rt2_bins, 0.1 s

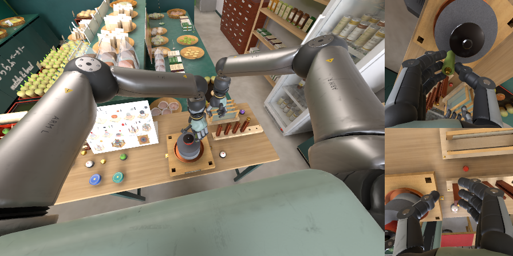R 599 -252 189, 0 -1 -100, 0 -100 1, 34, tips 0 -27 145, 23 25 146, 0 25 146, -23 25 146. L 463 -110 205, -9 -4 -100, 86 49 -10, 17, tips 0 18 145, 23 -13 146, 0 -17 147, -23 -11 146. Base. Camera 127 -16 802, 54 -10 -84, -19 -98 0

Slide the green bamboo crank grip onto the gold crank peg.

0 128 128 128 128 128 128 185 128 128 128 128 128 128 128 128 128 128 128 128 129 128 127 128 128 128 251 128 128 128 128 128 128 128 128 128 128 128 128 128 128 128
